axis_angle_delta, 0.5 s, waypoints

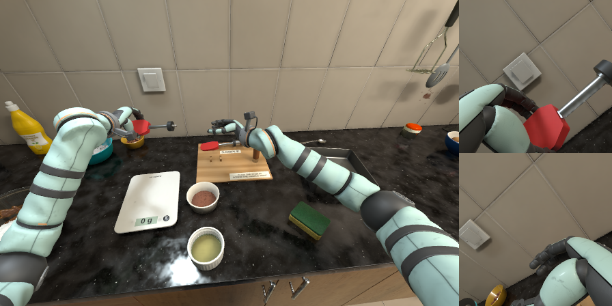R 647 -8 191, 21 97 -12, 96 -23 -18, 45, tips 13 11 104, 18 68 105, 3 68 105. L 661 225 195, 51 -17 -85, -86 -1 -51, 46, tips 8 -11 104, 18 -69 105, 3 -70 105. Base. Head -6 33. Camera 135 -9 498, 77 -8 -63, -10 -100 1

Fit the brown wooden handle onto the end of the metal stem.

right position: 1.5 -17.6 -4.5; rotation: -0.52 0.24 -0.82 10.7; gripper: 4.4; thumb: 0.1 0.0 0.0; index: 0.0 0.0 0.0; middle: 0.0 0.0 0.0
left position: 0.0 0.0 0.0; rotation: -0.94 0.14 0.30 0.1; gripper: 3.1; thumb: 0.4 -3.0 -0.7; index: -0.1 1.7 -0.2; middle: 0.0 1.3 -0.3
base: 0.0 0.0 0.0
head: 0.1 0.0
